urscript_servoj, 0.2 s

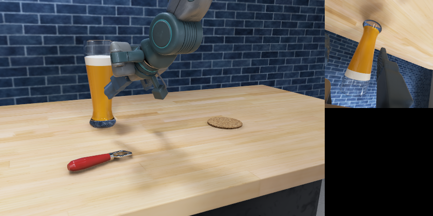R joints -22 56 94 1 -26 -1, 761 295 118, 77 31 -56, -38 93 -1, 90. Torso joints 360. Camera 56 470 269, 88 -39 -26, -40 -92 1
servoj([-0.3858, 0.9691, 1.6470, 0.0120, -0.4519, -0.0190])
rq_move(0)
set_torso([0.360])

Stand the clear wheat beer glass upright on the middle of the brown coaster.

servoj([-0.3892, 1.0649, 1.5400, 0.0140, -0.5359, -0.0170])
